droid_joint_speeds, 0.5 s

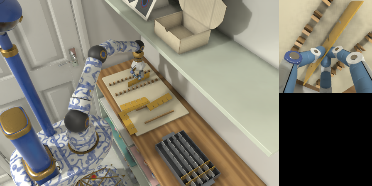R joints -40 55 -31 67 28 65 -79, 595 242 53, -1 0 -100, 4 100 0, 0, tips 0 -8 146, 5 4 146, -6 4 146. Torso joints 540. Base. Camera -97 -723 1126, 41 57 -72, 80 -60 -1

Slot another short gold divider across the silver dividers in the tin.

[0.00, -0.10, -0.02, -0.04, -0.06, 0.13, 0.03, 0.93, 0.000, 0.000, 0.000, 0.000, 0.000, 0.000, 0.000, 0.000, 0.000, 0.000, 0.000, 0.000, 0.000]
